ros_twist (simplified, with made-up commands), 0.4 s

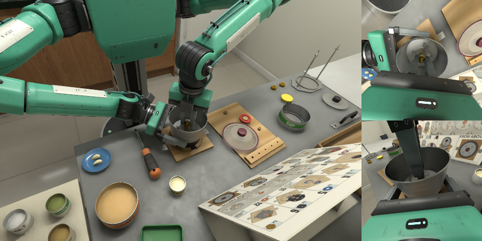R 558 2 51, 63 73 -26, 76 -65 -1, 105. L 559 2 95, 0 0 -100, 70 71 0, 17. Base. Camera 906 -230 550, -58 35 -74, 46 89 6

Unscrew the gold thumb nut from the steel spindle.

right_twist: {linear: {x: 0.000, y: 0.000, z: 0.000}, angular: {x: 0.00, y: 0.00, z: 0.00}}
right_gripper: {position: 0.096}
left_twist: {linear: {x: 0.001, y: -0.002, z: 0.003}, angular: {x: 0.00, y: 0.00, z: 1.97}}
left_gripper: {position: 0.007}
cmd_vel: {linear: {x: 0.000, y: 0.000}, angular: {z: 0.000}}
